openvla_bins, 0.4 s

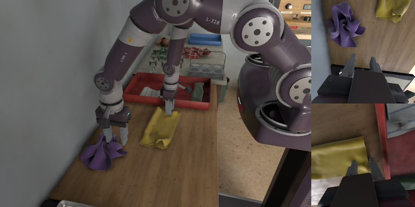R 70 30 1077, 0 86 51, 31 -49 82, 39. L -128 116 720, 1 84 55, 97 13 -22, 44. Base. Camera 1419, -2 -84 -55

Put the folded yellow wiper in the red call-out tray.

127 131 131 127 127 129 105 128 128 128 128 128 128 120 128 128 128
